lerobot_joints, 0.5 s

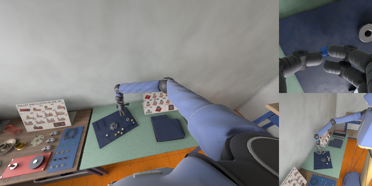R joints 68 18 -96 76 -72 -18 -30, 781 -22 818, 0 0 -100, -100 6 0, 4, tips 0 -16 158, 15 13 161, -15 8 159. Torso joints 914. Base. Camera 138 -28 1734, 69 -21 -69, -29 -96 0
{"j1.pos": 68.0, "j2.pos": 17.8, "j3.pos": -95.9, "j4.pos": 75.6, "j5.pos": -72.4, "j6.pos": -17.6, "j7.pos": -30.2, "grip.pos": 2, "thumb_x.pos": 0.0, "thumb_y.pos": -16.1, "thumb_z.pos": 158.3, "index_x.pos": 15.2, "index_y.pos": 12.7, "index_z.pos": 160.8, "middle_x.pos": -15.2, "middle_y.pos": 7.6, "middle_z.pos": 158.6, "t1.pos": 914.1, "forward.pos": 0.0, "left.pos": 0.0, "turn_left.pos": 0.0}

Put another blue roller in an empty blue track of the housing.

{"j1.pos": 69.6, "j2.pos": 19.7, "j3.pos": -96.8, "j4.pos": 79.1, "j5.pos": -72.9, "j6.pos": -16.6, "j7.pos": -27.4, "grip.pos": 0, "thumb_x.pos": 0.0, "thumb_y.pos": -13.1, "thumb_z.pos": 156.6, "index_x.pos": 15.2, "index_y.pos": 8.3, "index_z.pos": 158.8, "middle_x.pos": -15.2, "middle_y.pos": 7.3, "middle_z.pos": 158.7, "t1.pos": 913.9, "forward.pos": 0.0, "left.pos": 0.1, "turn_left.pos": 0.0}
